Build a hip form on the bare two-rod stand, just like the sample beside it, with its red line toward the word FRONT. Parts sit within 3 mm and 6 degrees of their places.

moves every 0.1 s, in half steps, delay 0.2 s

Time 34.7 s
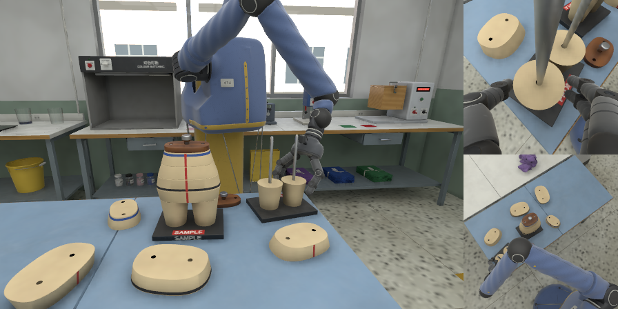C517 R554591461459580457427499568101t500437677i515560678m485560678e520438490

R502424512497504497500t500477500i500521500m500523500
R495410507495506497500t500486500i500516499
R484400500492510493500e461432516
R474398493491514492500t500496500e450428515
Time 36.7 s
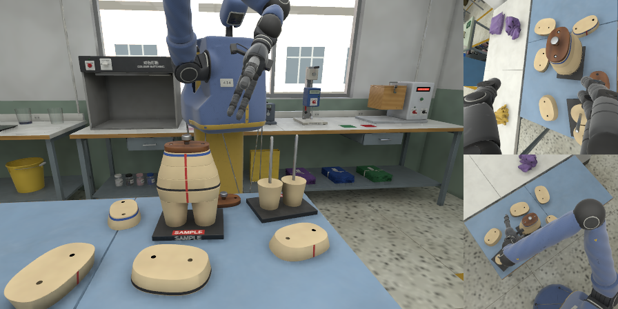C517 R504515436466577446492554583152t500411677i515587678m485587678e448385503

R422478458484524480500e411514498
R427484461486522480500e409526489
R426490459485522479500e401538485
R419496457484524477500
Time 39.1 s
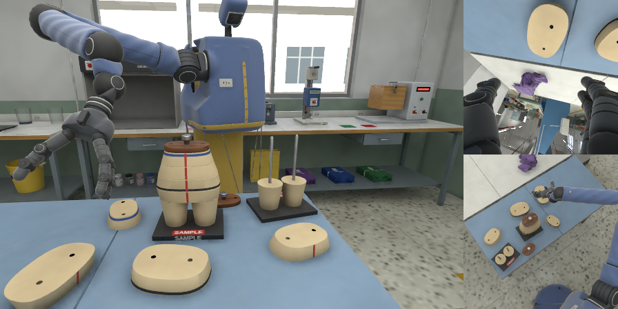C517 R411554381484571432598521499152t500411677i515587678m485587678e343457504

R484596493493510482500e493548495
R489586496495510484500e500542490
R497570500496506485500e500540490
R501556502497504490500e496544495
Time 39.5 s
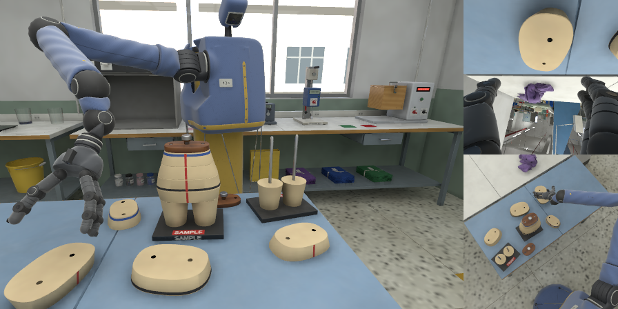C517 R403579376486570430599504485152t500411677i515587678m485587678e341467504

R503534503e494540499
Re497522500
R505498503499498498500
hold
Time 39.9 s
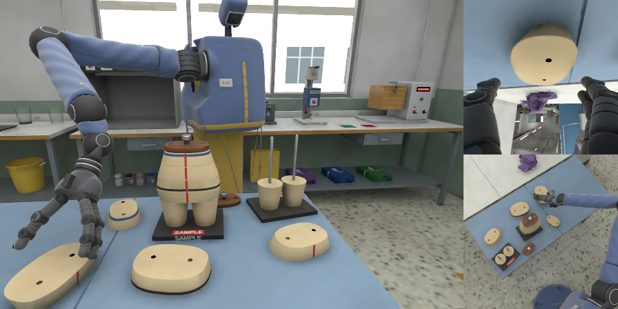C517 R402591376488570429598497480152t500411677i515587678m485587678e341475503

hold
R502514496t500508500i500492500m500492500e505518491
R504534492t500512500i500488500m500489500e510530484
R502544490t500511500i500489500m500489500e509540485
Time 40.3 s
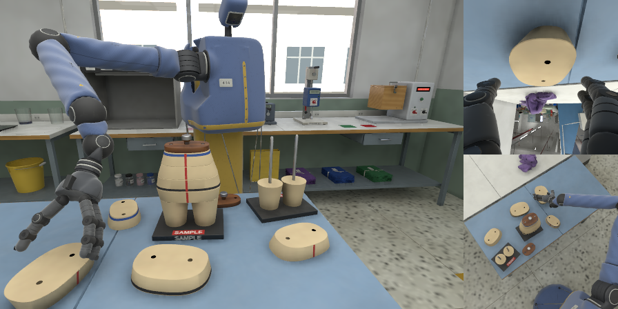C517 R402592376489569429598496481152t500411677i515587678m485587678e340475503

R501538492t500508499i500489499m500490499e506540488
R500528497t500506500i500489500m500489500e503530495
R502518499t500505500i500488500m500489500e502526493
R503508500t500506500i500487500m500488500e500522497
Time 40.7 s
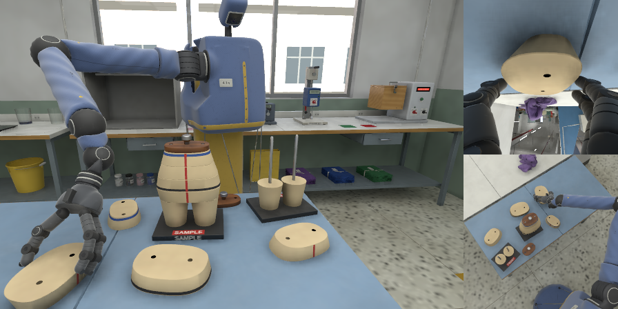C517 R402601374489570429598497481126t500424677i515572678m485573678e342482501

R501504502t500495500i500488500m500501500e500516497
Rt500505502i500496501m500495501e501510502
Rt500517502i500492501m500489501
Rt500528502i500486501m500482501
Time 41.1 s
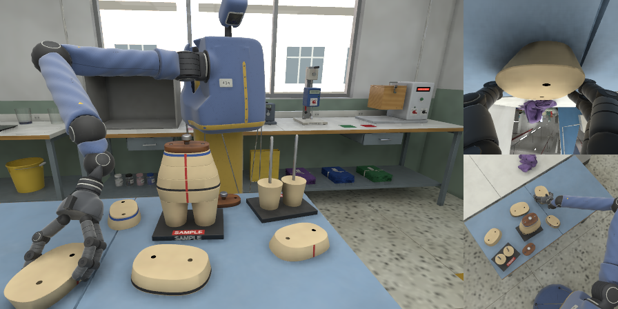C517 R403604373489569429598496481115t500427676i515562678m485566678e342486501

Rt500524501i500484500
Rt500524501i500479500m500477500
Rm500476500
R503494503t500522501
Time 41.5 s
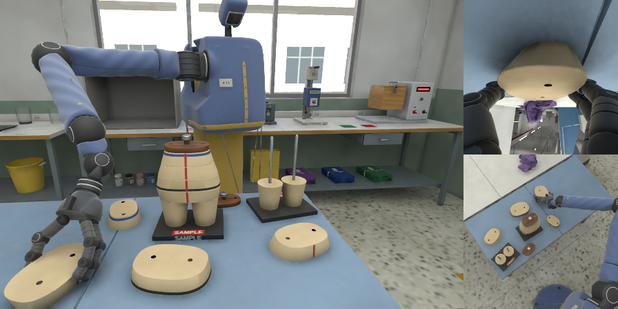C517 R402604373489569429598496481113t500430677i515563678m485567678e341486501

R505472503e494508505
R510444502e489506512
R518420506500494500500
R532404508500488500500
R547398511500484500500
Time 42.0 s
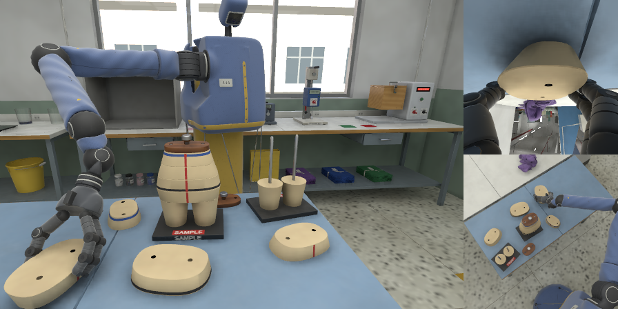C517 R403599373489569429598496481112t500431677i515563678m485567678e339487503

R557402510500480500500e492480512
R565408514500474500500e492478509
R569410516500472500500e493480508
R573414518500470500500e497480505
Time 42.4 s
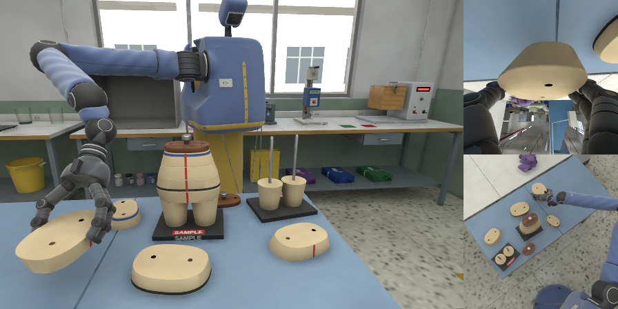C517 R412579375498569428600496493112t500431677i515563678m485567678e336483507

R579418521500468500500e498484504
R580422523500466500500
R584424525500466500500
R585428526500464500500
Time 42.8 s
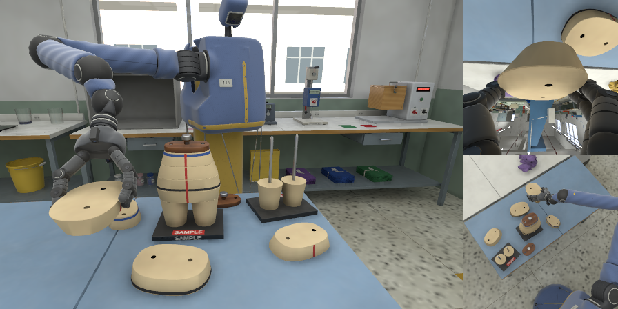C517 R426564378511569429599496512112t500431677i515563678m485567678e335479509

R587432528500462500500
R586434531502460499500e508478494
R588436532502460499500
R589440534500460500500
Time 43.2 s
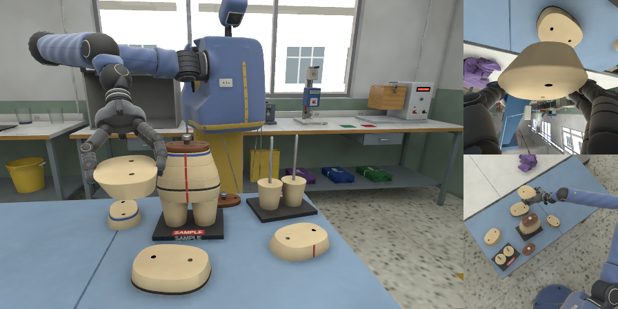C517 R447547384531569435591497540112t500431677i515563678m485567678e336476508

R586446536500460500500
R585448539500460497500
R587452541502460499500e525476477
R588454545502462499500e527474476
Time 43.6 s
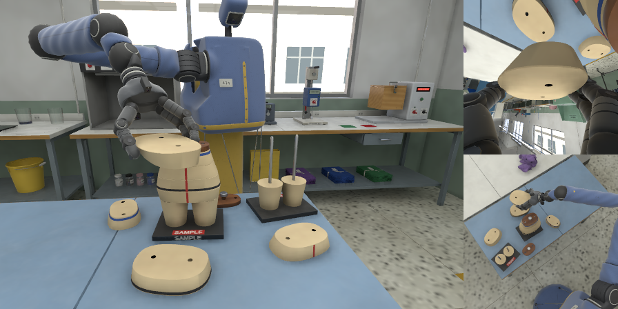C517 R465535391548570447576497565112t500431677i515563678m485567678e339471505

R589456549500462500500e528478475
R587462553500460500500e530482473
R586466556502460499500e533484471
R585470560502460499500e536480471
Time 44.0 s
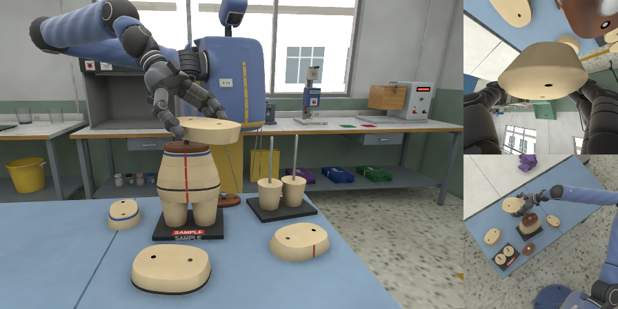C517 R484526401561570463555497584112t500431677i515563678m485567678e345465500

R586472565502460499500e537480470
R587476569502462499500e542480469
R586484572500462500500
R586490575500464500500
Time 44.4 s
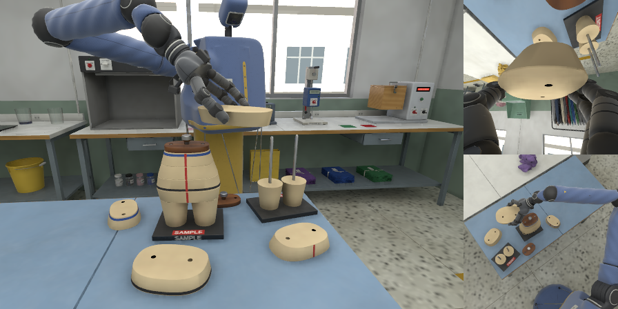C517 R502520414569570482528497596112t500431677i515564678m485567678e353460493

R583494577502466499500
R578502578502468499500e545490469
R576510578499470498500e546490471
R574522579500472500500e550498467
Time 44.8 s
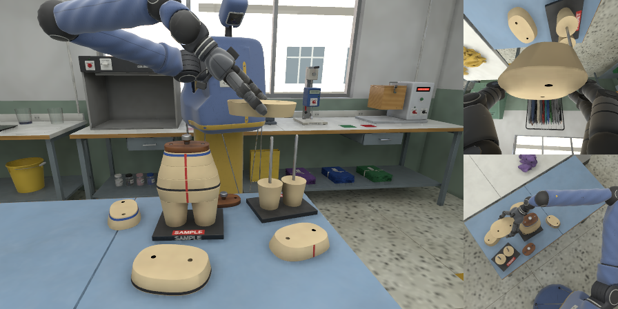C517 R520518430571570501502496600112t500431677i515564678m485567678e364457486

R568536578502474499500e548512467
R556546563502478499500e540518470
R540554547502482499500e534520475
R524552530500486500500
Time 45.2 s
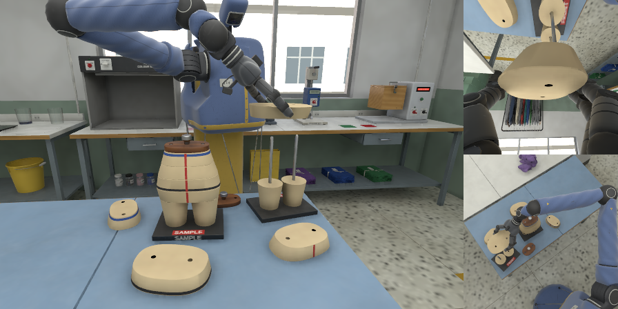C517 R536523447570570516481497598112t500431677i515564678m485567678e375455480

R510544515500492500500
R503522507499496498500
hold
R501496504500500500500
